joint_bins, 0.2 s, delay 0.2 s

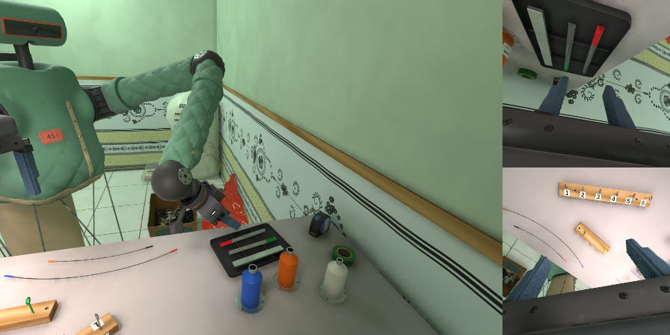R joints -11 122 19 120 120 -80 36, 588 -437 286, 0 0 -100, 0 -100 0, 110. L joints 111 4 -119 91 78 -93 -45, 821 -82 95, 45 54 -71, -77 64 0, 51. Torso joints 536. Camera 1034 -612 499, -27 88 -40, 95 32 6

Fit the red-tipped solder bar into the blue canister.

128 128 128 128 128 128 128 255 127 127 127 128 128 129 129 118 127
